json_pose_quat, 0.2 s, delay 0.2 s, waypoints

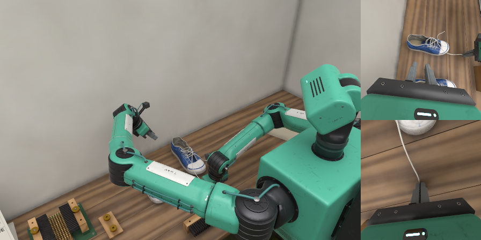R 458 40 18, 15 -2 -99, -10 -99 0, 2. L 756 155 210, -5 -58 -81, -100 9 0, 21. Base. Camera -200 650 1073, 67 -46 -59, -58 -81 -3
{"right": {"position": [0.458, 0.040, 0.018], "rotation": [0.005, 0.996, -0.050, 0.074], "gripper": 0.002}, "left": {"position": [0.756, 0.155, 0.210], "rotation": [0.225, 0.642, -0.703, 0.207], "gripper": 0.021}, "base": [0.000, 0.000, 0.000]}

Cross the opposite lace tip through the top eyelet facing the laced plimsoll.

{"right": {"rotation": [0.004, 0.996, -0.049, 0.074], "gripper": 0.016}, "left": {"position": [0.757, 0.155, 0.210]}}
